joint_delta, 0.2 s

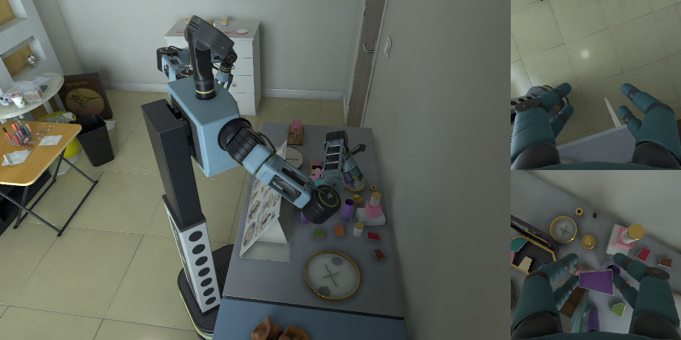R joints 40 56 -50 114 -135 82 -33, 510 -262 981, 40 -7 -91, -16 -99 1, 47, tips 19 -32 131, 19 31 131, -19 32 131, -19 -32 131. L joints 85 94 -94 99 -106 92 38, 340 579 1022, -18 27 -94, 84 54 -1, 67, tips 19 42 131, 19 -42 131, -19 -41 131, -19 42 131. Torso joints 797. Base. Camera -294 -975 1926, 35 66 -66, 87 -49 -3

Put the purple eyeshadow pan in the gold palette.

R538468490501531507410501t500500500i500500500m500493498r500508498 L500500500500500500500499t500500500i500500500m500500500r500500500 B500500500
